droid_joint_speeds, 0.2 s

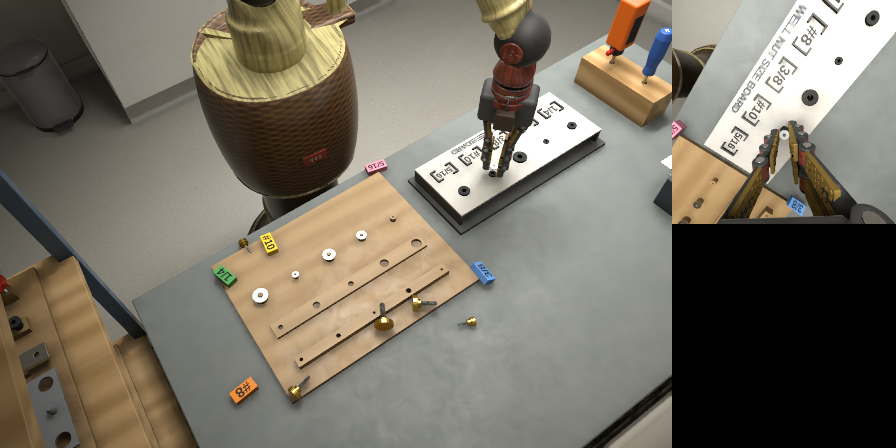R joints -29 20 26 99 0 35 74, 502 265 83, -1 0 -100, 70 71 0, 15. Torso joints 256. Base. Camera 1026 -256 891, -55 19 -81, 45 89 -9

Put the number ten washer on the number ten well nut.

[0.00, 0.01, 0.00, -0.01, 0.00, -0.01, 0.00, 0.90, 0.000, 0.000, 0.000, 0.00]
